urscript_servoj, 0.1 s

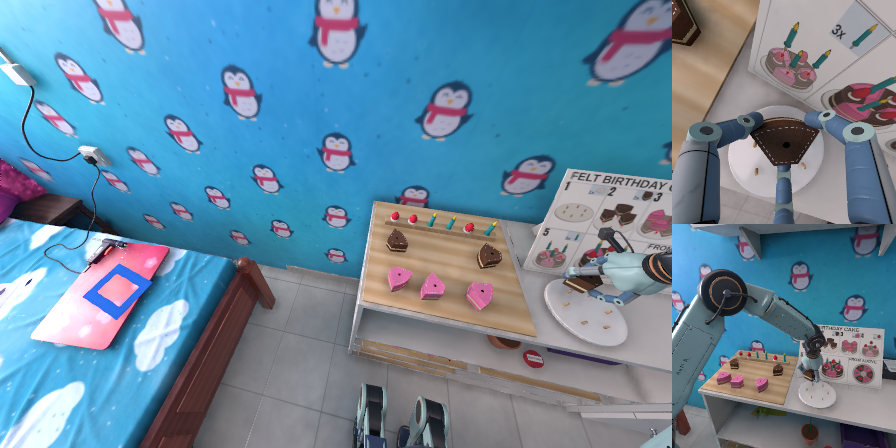R joints 43 24 96 34 40 24, 451 -341 86, 35 0 -94, 1 -100 0, 55, tips 0 -35 146, 30 17 146, -32 18 147. Torso joints 149. Base. Camera 58 226 615, 63 14 -77, 21 -98 0
servoj([0.7422, 0.4194, 1.6833, 0.5874, 0.6993, 0.4239])
rq_move(156)
set_thumb([0.000, -0.035, 0.146])
set_index([0.030, 0.017, 0.146])
set_middle([-0.032, 0.018, 0.147])
set_torso([0.149])
set_base([0.000, 0.000, 0.0000])

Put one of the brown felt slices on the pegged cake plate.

servoj([0.7529, 0.4325, 1.6763, 0.5950, 0.6940, 0.3955])
rq_move(182)
set_thumb([0.000, -0.033, 0.146])
set_index([0.027, 0.016, 0.146])
set_middle([-0.029, 0.016, 0.146])
set_base([0.000, 0.000, -0.0001])
